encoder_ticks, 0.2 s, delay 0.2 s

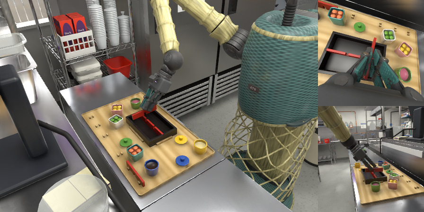R joints 145 42 32 135 63 51 100, 658 -211 96, 61 -4 -79, -6 -100 0, 7. Torso joints 585. Base. Camera 1124 587 739, -45 -68 -57, -82 57 -4
3701,2521,2408,3587,2766,2633,3181,7,585,0,0,2048

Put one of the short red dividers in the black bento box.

3701,2529,2405,3594,2761,2615,3160,0,585,0,0,2048
